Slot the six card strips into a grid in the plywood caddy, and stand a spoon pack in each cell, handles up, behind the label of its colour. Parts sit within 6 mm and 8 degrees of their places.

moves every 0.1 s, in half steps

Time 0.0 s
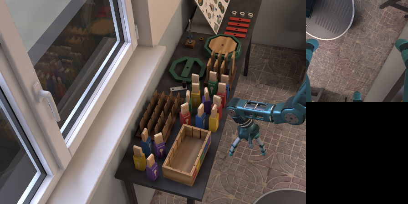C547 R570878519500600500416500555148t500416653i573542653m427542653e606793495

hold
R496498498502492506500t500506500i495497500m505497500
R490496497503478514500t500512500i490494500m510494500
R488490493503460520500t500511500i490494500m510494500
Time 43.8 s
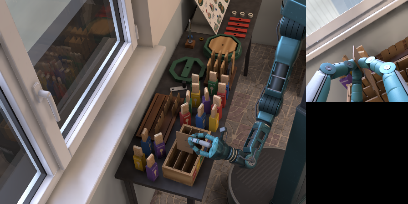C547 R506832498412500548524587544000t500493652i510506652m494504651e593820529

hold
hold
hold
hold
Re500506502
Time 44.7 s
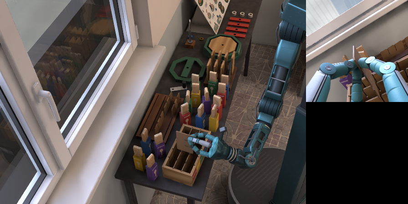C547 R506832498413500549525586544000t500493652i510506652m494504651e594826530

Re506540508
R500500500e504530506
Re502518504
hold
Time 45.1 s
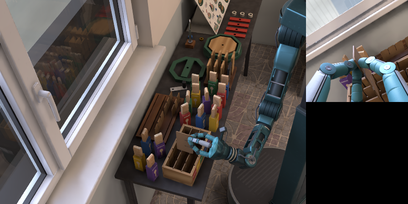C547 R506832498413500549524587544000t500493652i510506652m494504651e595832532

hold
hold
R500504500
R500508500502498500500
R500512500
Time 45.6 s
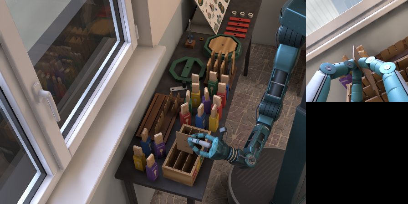C547 R506833498412500548524586544000t500493652i510506652m494504651e595832532

R502514502500498498500
R502518502500498500500
R500524500
R500530500
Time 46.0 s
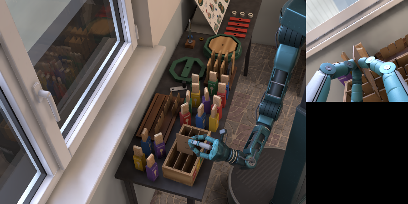C547 R507836498412500547524586545000t500493652i510506652m494504651e595832532

R500532500
R500530500
R500524500
R500518500500500498500
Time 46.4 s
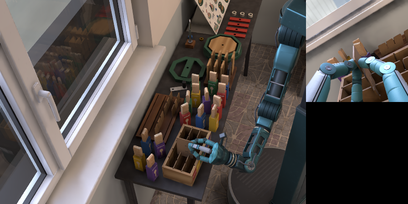C547 R506843498412499547523586545000t500493652i510506652m494504651e593831530

R500510500
R500506500
R500502500
hold
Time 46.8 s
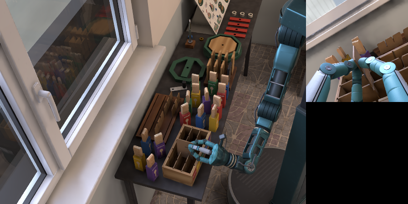C547 R506844498412500547524586545000t500493652i510506652m494504651e593830529

hold
Rt500507497i490494495m509495495
Rt500502499i497498499m503498499
Rt500499500i501500500m499500500
R498500502
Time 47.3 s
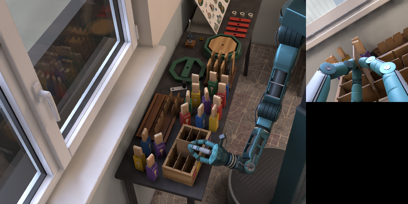C547 R506844498412500547524586545003t500492652i511506653m493504652e593830529

Rt500498499i501501499m498501499
R500500500t500498499i501501499
Rt500493500i505503499m495503500
Rt500489501i508505500m490506501
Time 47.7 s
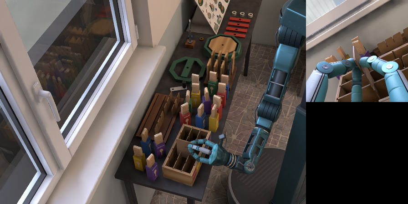C547 R506844498412500547524586545006t500490651i513507652m491505651e593830529

Ri506504500
Ri502501501
Rt500498500
R496500504496500492500
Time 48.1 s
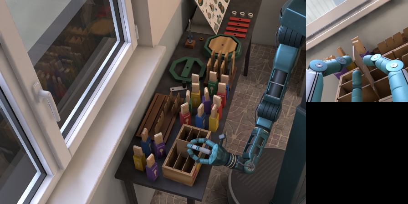C547 R506844498412500547524586545025t500480652i519511652m482510652e593830529

R490498505491502481500
R486496507486502469500
R483496509480500461500
R481496509479500455500
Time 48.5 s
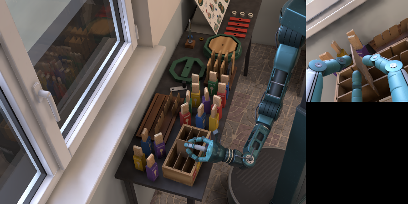C547 R503844499414522547542583537025t500479652i518510653m481511652e595832533

R481496509477500453500
R482496507477500451500
R482498507477500451500
R482498505477500451500
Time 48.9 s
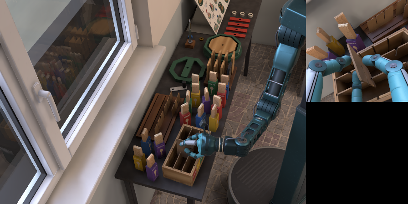C547 R500845501429557541569569524025t500479652i518510653m481511652e593832534

R484500507477500451500
R484502507475500448500
R484502507475500448500
R484502507477500449500
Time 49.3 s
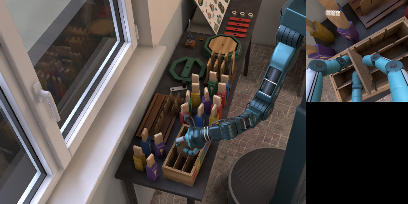C547 R497846502455584529589543514025t500479652i518510653m481511652e583828532

R484504507477500449500
R484506507475500448500
R484508507475502448500
R484510507475502448500
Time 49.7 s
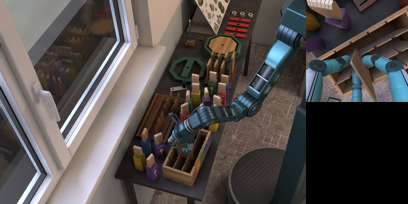C547 R495848503489599513599510509025t500479652i518510653m481511652e568819532

R484512507477500449500
R484514507477500451500
R486514507477500453500
R490516505478502459500
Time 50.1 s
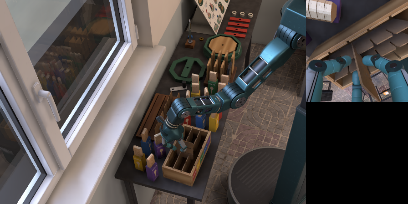C547 R492851504525597497596475511025t500479652i518510653m481511652e553806535

R494516504482502467500
R496514502487502477500
R498508502493500486500
R500504500496500492500
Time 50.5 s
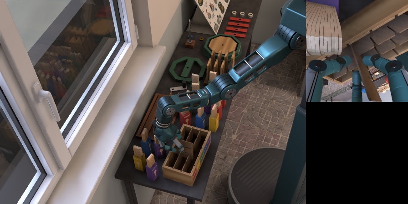C547 R492853504543589488590458513025t500479652i518510653m481511652e545796537

R500502500
hold
hold
R500500500500498502500t500502500i497498500m502499500
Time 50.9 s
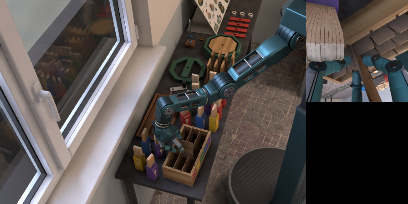C547 R492853504544589488589457513025t500479652i518510653m482511652e544795537

Rt500505500i495497500m503498500
R502502498500498502500m503498500
Rt500505500i495497499m504498500
Rt500505500i495497499m504498500
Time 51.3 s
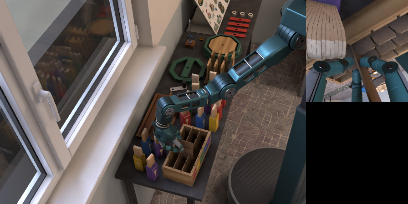C547 R492854504543589488590458514014t500485652i512507652m485508652e544796537

Rt500505500i495497500m504498500
Rt500505500m504498500
Rt500503500i501500500m504498500
Rt500499499m504498500
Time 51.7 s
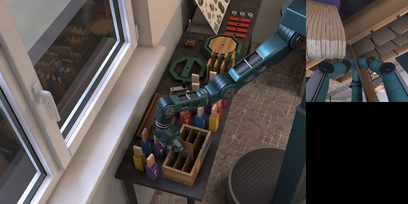C547 R492854504543589488590458514007t500489653i511506653m490506652e544796537

Rm504498500
Rt500499500m504497500
Rt500499501m505497500
Rt500501499i497498498m503498498
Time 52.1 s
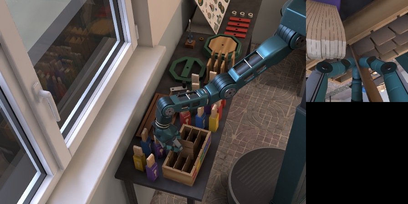C547 R492854504543589488590458514006t500488653i512507653m493504653e544796537

Rt500505497i491495495m507496495
Rt500509495i487492492m511494491
Rt500509496i486492492m512493492
hold
Rt500506497
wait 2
R500488500
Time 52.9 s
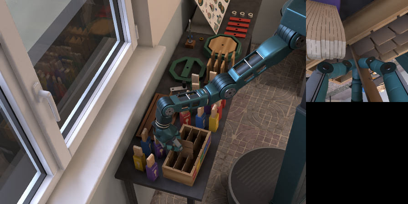C547 R492854504543589488590458514001t500491650i510506652m495503651e545796537

R500476500
R500464500
R500456500502500502500
R500448500510502507500
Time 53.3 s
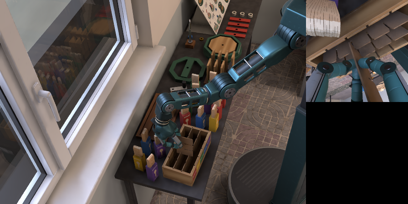C547 R492847504543590488590459514001t500491650i510506652m495503651e544795537

R502444498521504513500
R504444496536508526500
R506448492546510537500
R509458485549508547500
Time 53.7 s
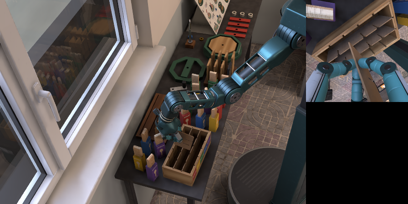C547 R492836504526596507596474501001t500491650i510506652m495503651e549797529

R509466477547506553500
R512478469545502559500
R512488465540496563500
R514496463534492564500
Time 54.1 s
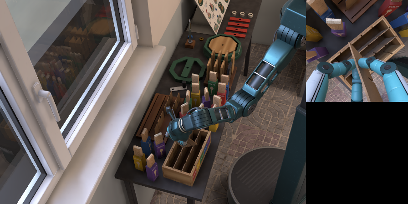C547 R493830499487592536599515497001t500491650i510506652m495503651e563806518

R516504461530488566500
R514512461526482568500
R512522465524478568500
R509532477520478561500
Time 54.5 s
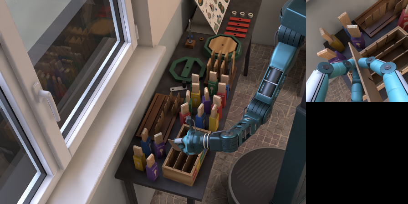C547 R494831492444568547581558513001t500491650i510506652m495503651e580818518

R507542488515478551500
R504544494510482535500
R502540498507488518500
R500524500504494508500
